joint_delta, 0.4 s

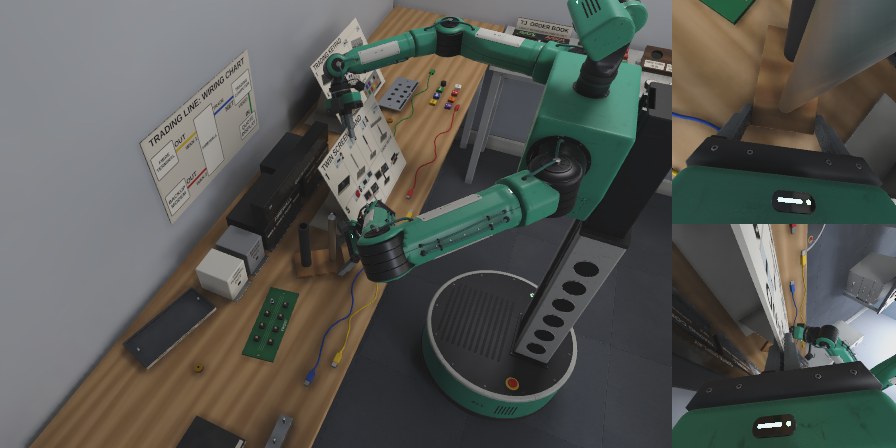R joints 89 13 -97 57 -47 85 -44, 655 19 244, -45 46 -77, -87 -1 50, 3. L joints 81 48 -123 111 32 -70 123, 555 319 16, 46 31 -83, 57 -82 1, 89. Torso joints 678. Base. Camera 175 1140 1192, 28 -60 -75, -91 -42 -1

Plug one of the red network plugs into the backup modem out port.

R502514502514498519479497 L482481530491540437566490 B500500500
